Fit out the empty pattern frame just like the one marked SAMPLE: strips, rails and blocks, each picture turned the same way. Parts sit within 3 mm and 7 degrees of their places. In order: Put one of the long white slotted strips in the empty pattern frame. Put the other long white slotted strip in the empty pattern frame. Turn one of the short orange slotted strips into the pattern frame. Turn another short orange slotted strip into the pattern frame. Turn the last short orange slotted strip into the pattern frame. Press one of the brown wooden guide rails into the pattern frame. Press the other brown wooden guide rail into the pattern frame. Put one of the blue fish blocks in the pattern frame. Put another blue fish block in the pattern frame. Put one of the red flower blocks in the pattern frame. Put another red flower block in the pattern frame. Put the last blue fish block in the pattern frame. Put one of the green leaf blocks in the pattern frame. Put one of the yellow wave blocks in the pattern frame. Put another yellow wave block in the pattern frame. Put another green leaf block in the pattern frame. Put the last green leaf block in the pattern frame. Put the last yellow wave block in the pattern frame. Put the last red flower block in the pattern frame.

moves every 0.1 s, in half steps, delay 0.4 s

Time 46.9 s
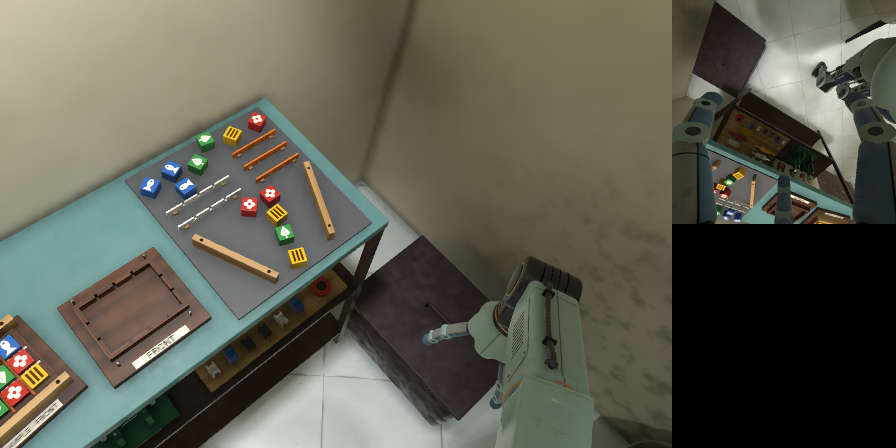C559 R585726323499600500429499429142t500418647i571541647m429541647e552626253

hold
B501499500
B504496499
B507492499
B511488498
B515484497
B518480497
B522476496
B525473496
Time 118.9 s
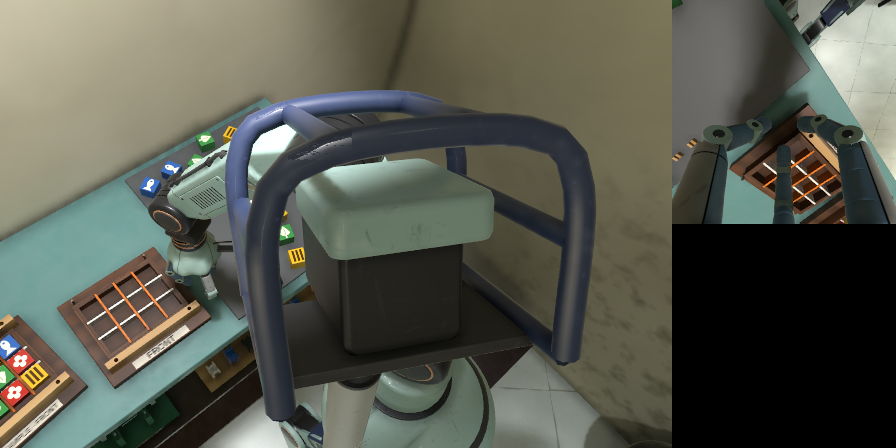C559 R471763373507600493446498416036t500475647i523513647m478513647e518635354

R581500592507532500500
R581500595507532500500
R581500592504532501500
R582500590506532502500
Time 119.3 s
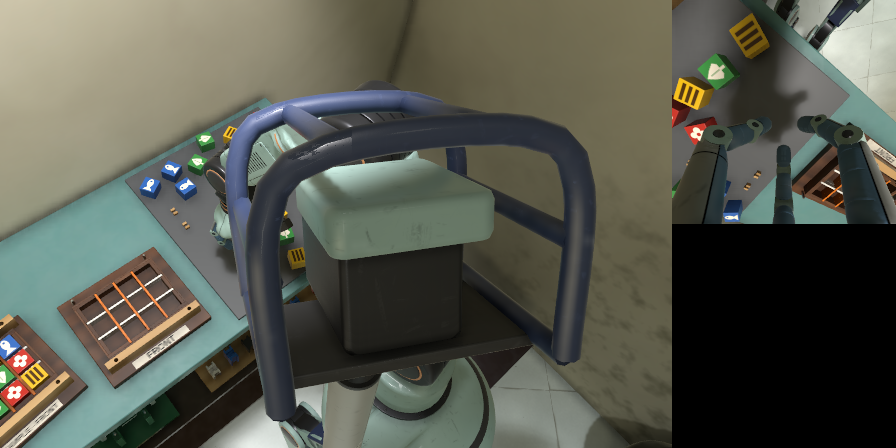C559 R492763394505600495426500433035t500475647i523513647m478513647e526633360

R581502589506530502500
R579506588506530502500
R568514579504526501500
R546524555504518501500
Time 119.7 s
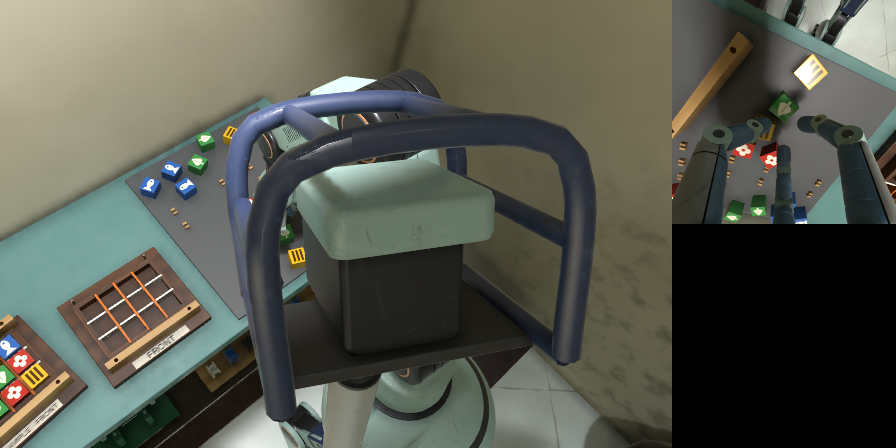C559 R507763411502600497413500450035t500475647i523513647m478513647e533633366

R524534531503510500500
R509524512
hold
hold
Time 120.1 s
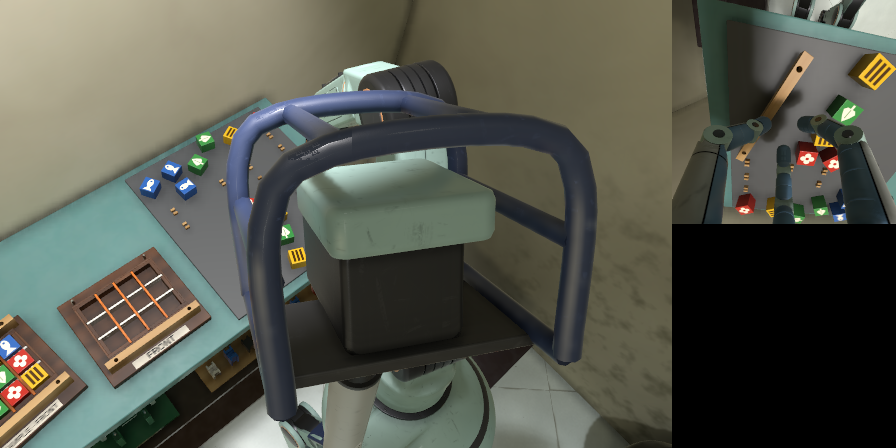C559 R522766427500600499405499468035t500475647i523513647m478513647e538636375

hold
R499512502500502500500t500499500
R497524500
R497530500
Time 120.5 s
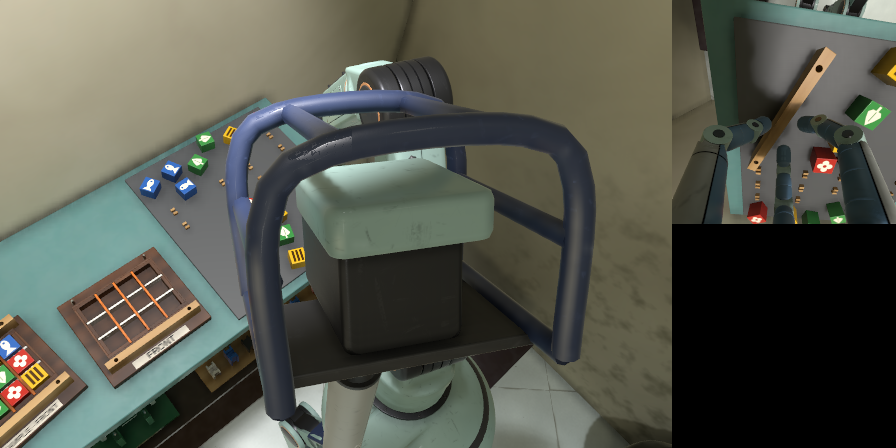C559 R523769428500600500405500469035t500475647i523513647m478513647e538638377

R500526500
R500520500
R500512500
R500506500
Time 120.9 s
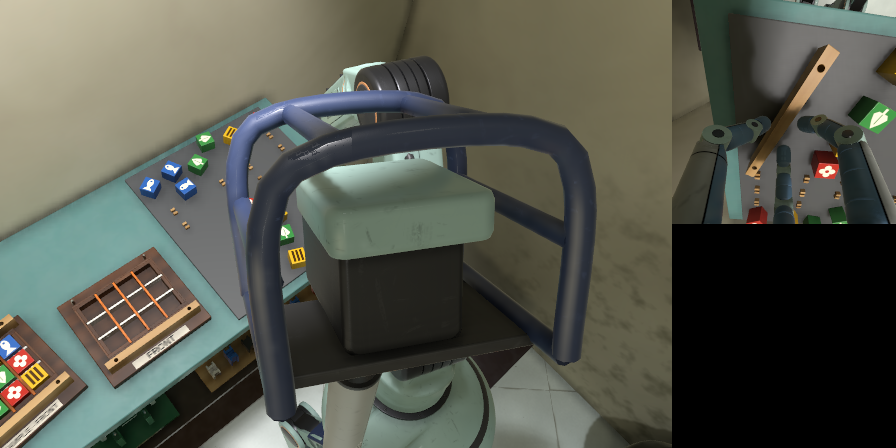C559 R522773428500600500405500470036t500474647i523513647m478513647e537640380

hold
hold
Rt500507500i494497500m506497500
Rt500513500i489494500m511494500
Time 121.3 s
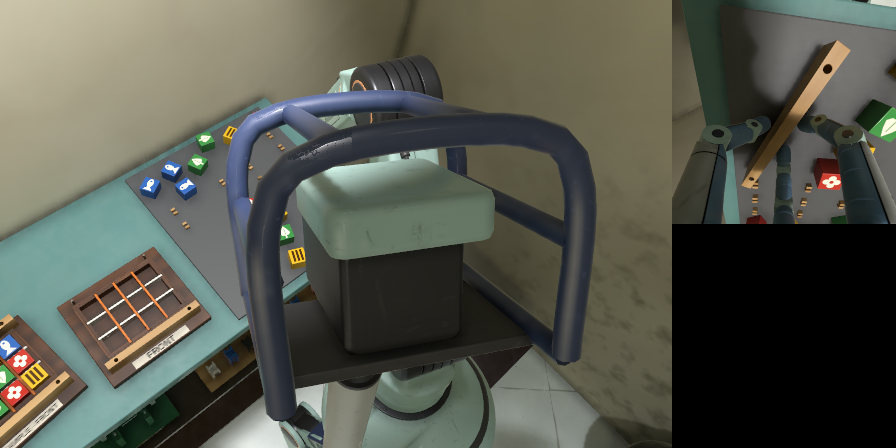C559 R523776428500600500405500470036t500474647i523513647m478513647e536642382

Rt500513500i489494500m511494500
Rt500504498i496497498m505497498
Rt500505496i495496496m506495495
Rt500509494i492493494m508493493
Ri493494495m506494495
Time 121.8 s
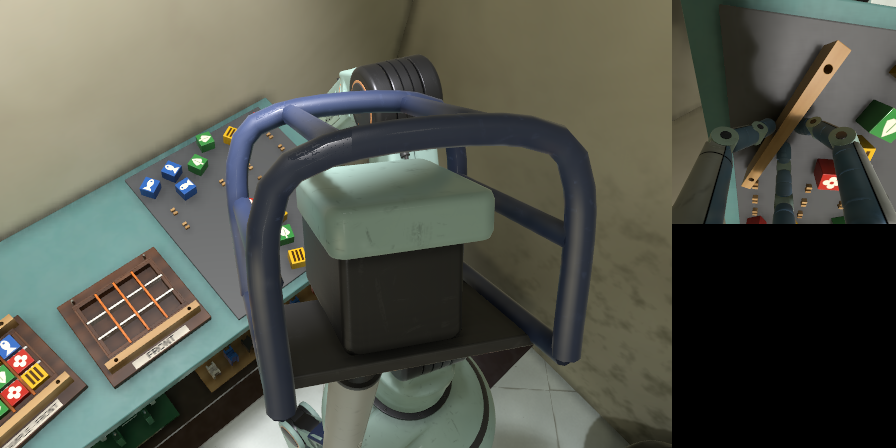C559 R523776428500600500405500470018t500483648i514510648m486509648e536642382

R500498500t500511495m505494497
R500492500t500510496i497494498m503493498
R500472500i498493498
R498452499
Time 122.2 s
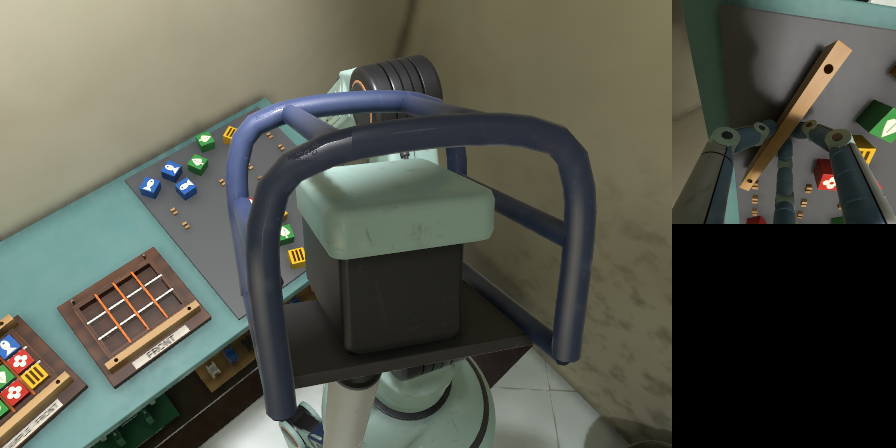C559 R523776428500600500405500470013t500483646i511508644m490508644e536642382

R494436495500502500500
R483432489500506500500t500510496i494495497m506494497
R451448475500516500500
R419470458500526500500
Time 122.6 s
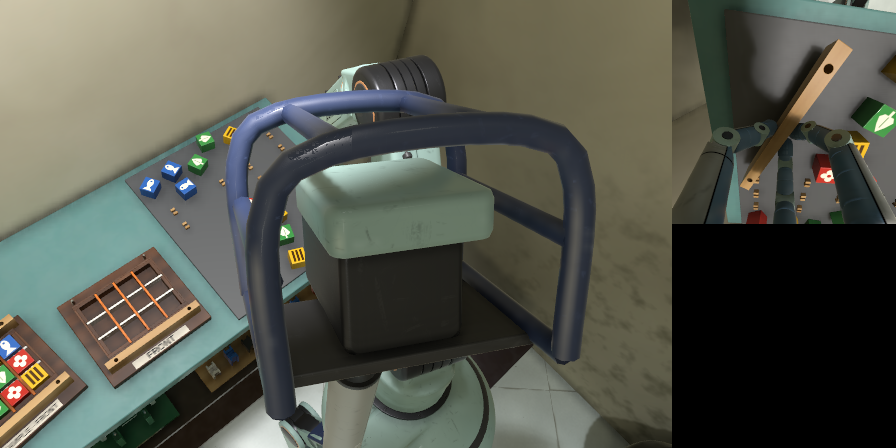C559 R522771428500600500405500470013t500483647i510508644m490508645e537639378

R402488448500530500500
R395496443499532502500
R391500442499534502500i498494498
R392500443499534502500
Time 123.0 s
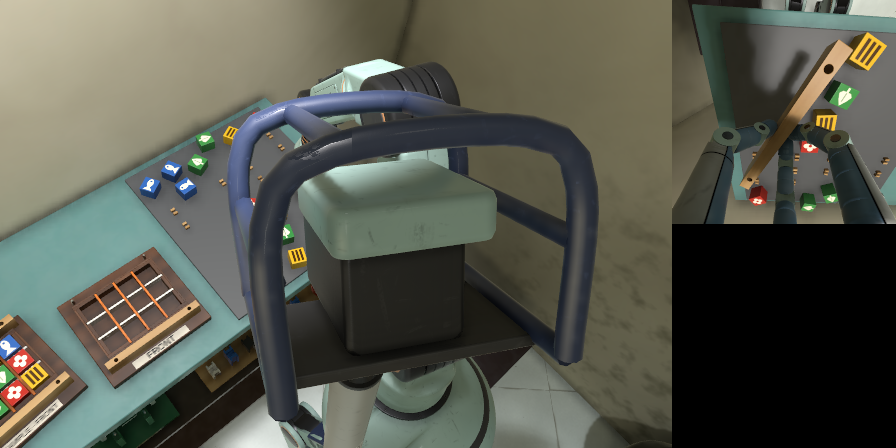C559 R512760423500600500402500481011t500483647i508508644m491508645e536634369

R392502441499534502500
R394500442499534502500i497495497m504494496
R392500441499534502500
R394500442499534502500
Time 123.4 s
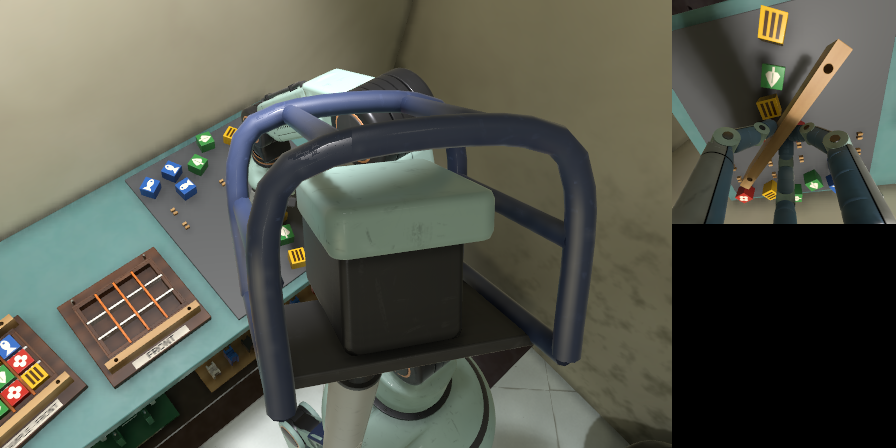C559 R486759410501600500400501509011t500483647i508508644m492508644e528635365

R394502442498534503500
R392502443499534504500
R392500443500536503500
R392500441499536502500
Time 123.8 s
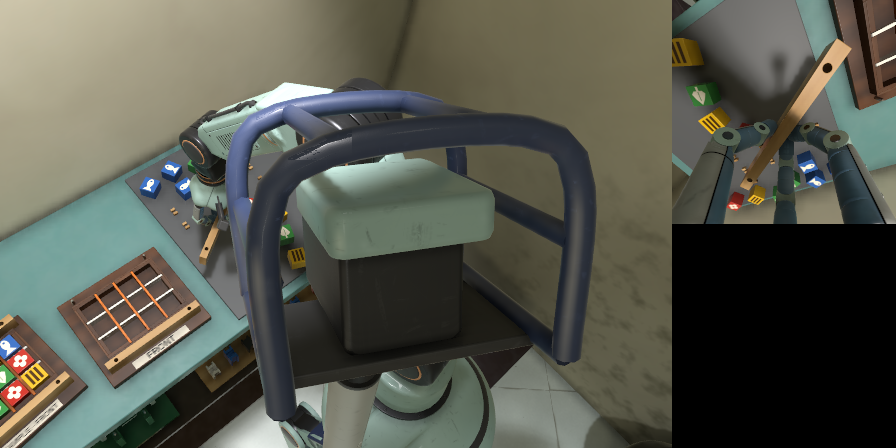C559 R466759399501600500405501532011t500483647i508508644m492508644e517638362

R392502441499534502500
R395504443499532502500
R405512450499530502500
R423524459500526503500
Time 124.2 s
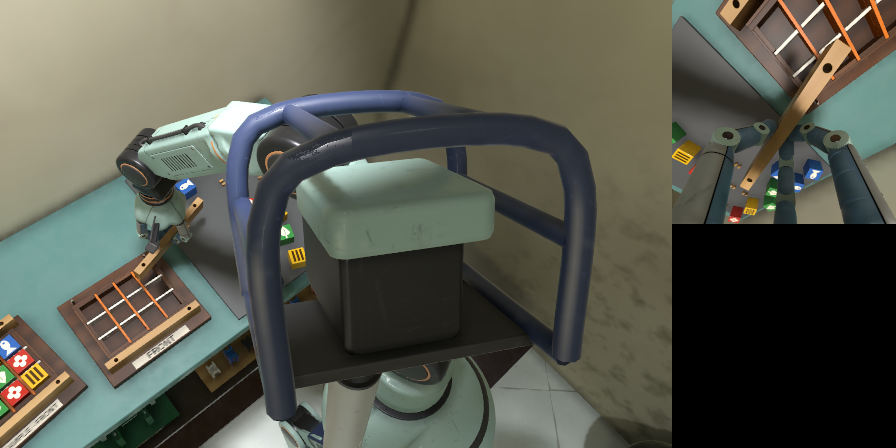C559 R439759385501600500419501558010t500483647i508508643m492508644e505645358

R455536476500516503500
R480542490
R496526499
R500508500
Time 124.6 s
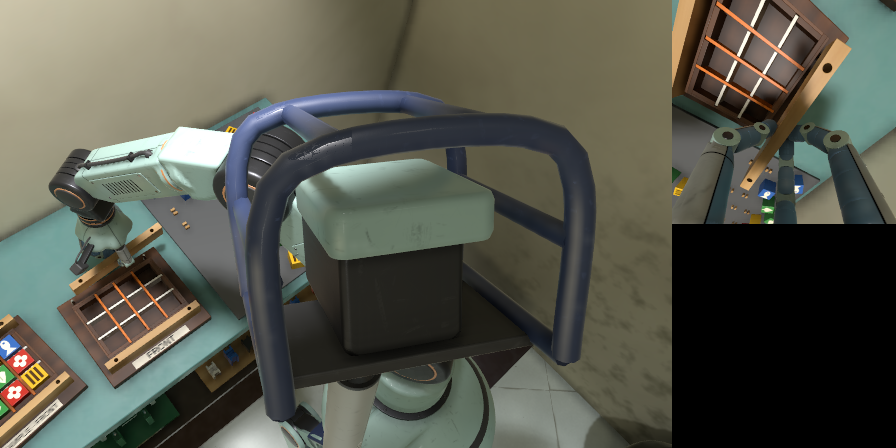C559 R421762376501600500431500573010t500483647i508508643m492508644e492655355

R503500500499500502500
hold
hold
R496504502490500490500
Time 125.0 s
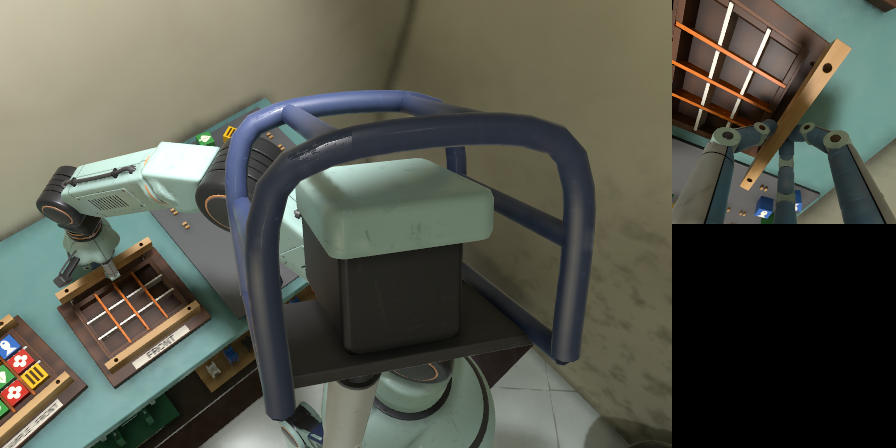C559 R419767375500600500433500574010t500483647i508508643m492508644e489659355

R493508502482498484500
R493510502487498488500
R497508500
R501506498
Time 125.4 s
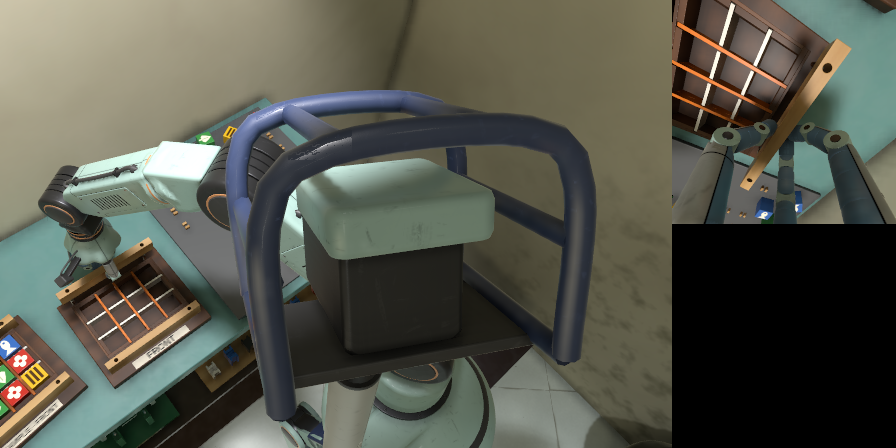C559 R419768375503600497433504574010t500483647i508508643m492508644e488660356

R501506498
R500508500
R500510500
R500510500
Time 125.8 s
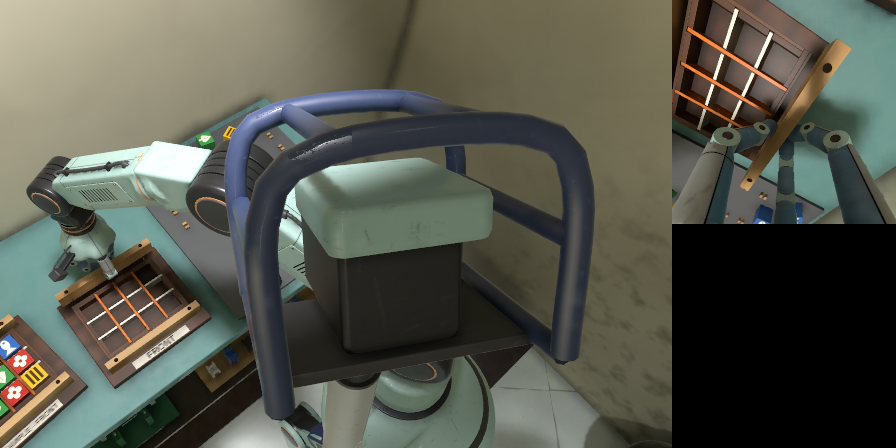C559 R418770375508599491433512573010t500483647i508508643m492508644e485665357

R500510500
R500512500
R500514500
hold
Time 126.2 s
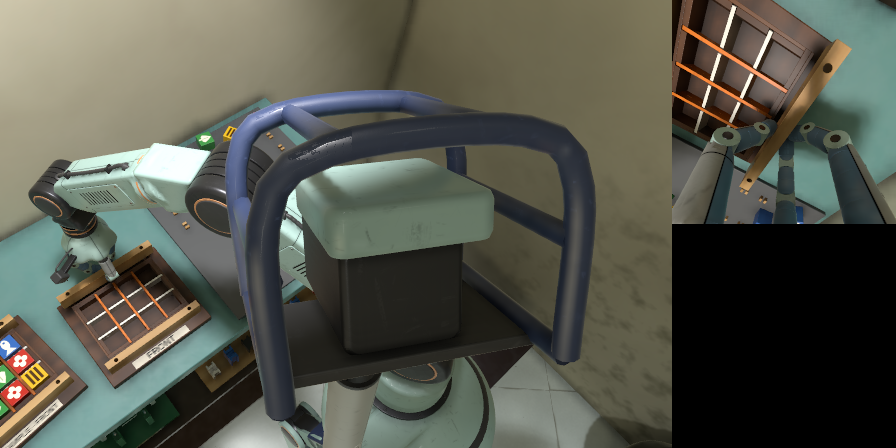C559 R418772375508599491433512573010t500483647i508508643m492508644e485666357

R500504500
hold
hold
R500506500t500505498i498497499m502497499
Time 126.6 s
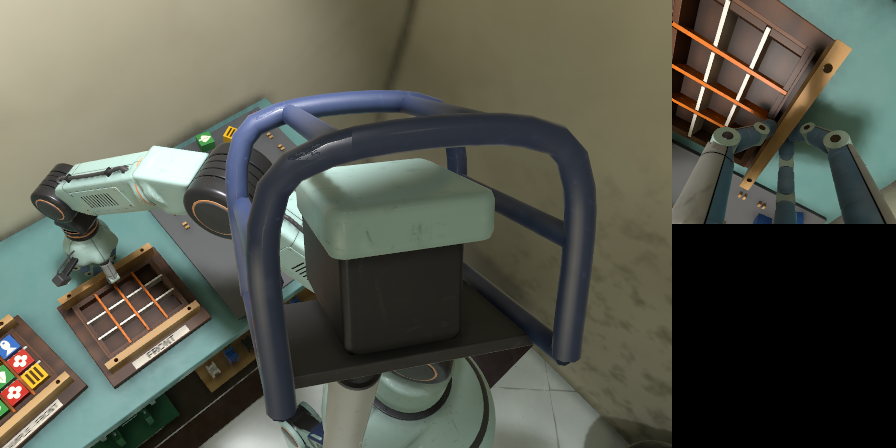C559 R418774375508599491433512573010t500483647i508508643m492508644e484667358

Rt500501500i499500500m501500500
R500508500t500498500i502501500m498501500
Rt500495500i504502500m496502500
R500506500t500491500i509503501m490503501
R500500500t500491501i513503502m487503502
R501482498t500491501i510502502m490502502
R502462504500504500500t500496500m495501501
